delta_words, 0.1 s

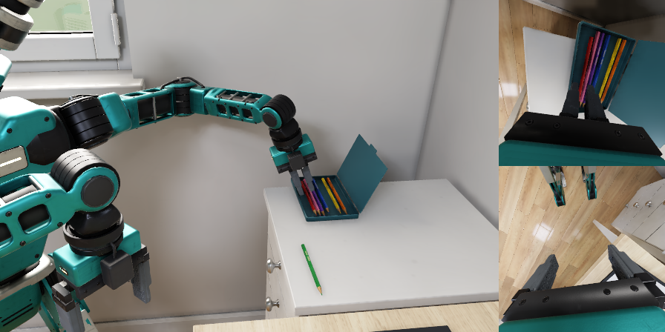R -187 465 445, 0 100 0, 63 0 78, 94. L 136 552 933, 34 94 5, 93 -35 12, 16. Camera 598, 0 47 88, 100 0 0

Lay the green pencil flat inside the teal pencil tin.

R right 0 L left 4 up 10 near 39 tipleft 3 open 16
